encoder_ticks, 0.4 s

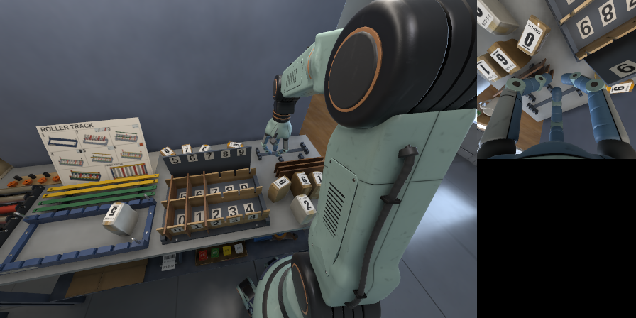R joints 28 8 107 4 60 -37, 365 -190 1073, -4 2 -100, 99 13 -4, 18, tips 0 -17 146, 14 9 146, -14 9 146. Torso joints 278. Base. Head -30 47. Camera 40 170 1528, 58 -34 -74, -51 -86 0
2363,2140,3269,2093,2736,1629,18,0,-17,146,14,9,146,-14,9,146,278,0,0,2048,1702,2588

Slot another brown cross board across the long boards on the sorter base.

2472,2249,3172,2099,2741,1710,18,0,-17,147,14,9,146,-15,9,146,278,0,0,2048,1702,2587
